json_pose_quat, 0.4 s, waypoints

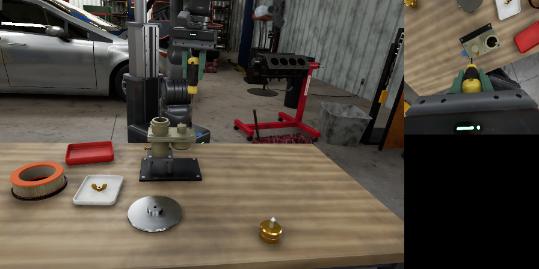R 359 -252 292, 0 0 -100, -89 -45 0, 32. Base. Camera 863 -846 439, -56 73 -39, 77 63 7
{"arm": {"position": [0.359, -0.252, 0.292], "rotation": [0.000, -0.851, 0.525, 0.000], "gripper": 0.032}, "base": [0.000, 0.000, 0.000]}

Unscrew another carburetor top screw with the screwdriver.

{"arm": {"position": [0.357, -0.251, 0.292], "rotation": [0.000, -0.526, 0.851, 0.001], "gripper": 0.022}}
